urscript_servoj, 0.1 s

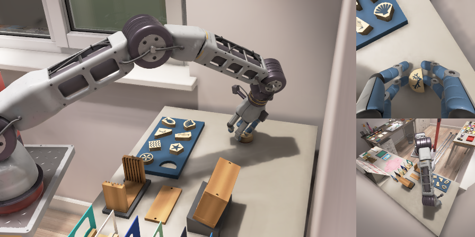R joints -24 64 58 24 70 -36, 900 365 33, -31 28 -91, 66 75 1, 24, tips 18 -21 145, 18 19 145, -18 22 146, -18 -22 146. Torso joints 360. Base. Camera 847 -755 785, -11 84 -53, 99 9 -6
servoj([-0.4109, 1.1226, 1.0073, 0.4113, 1.2264, -0.6238])
rq_move(207)
set_thumb([0.018, -0.021, 0.145])
set_index([0.018, 0.019, 0.145])
set_middle([-0.018, 0.022, 0.146])
set_ring([-0.018, -0.022, 0.146])
set_torso([0.360])
set_base([0.000, 0.000, 0.0000])

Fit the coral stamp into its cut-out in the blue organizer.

servoj([-0.4109, 1.1160, 1.0081, 0.4106, 1.2318, -0.6215])
rq_move(215)
set_thumb([0.018, -0.019, 0.146])
set_index([0.018, 0.016, 0.145])
set_middle([-0.018, 0.017, 0.145])
set_ring([-0.018, -0.017, 0.145])
set_base([0.000, 0.000, 0.0001])
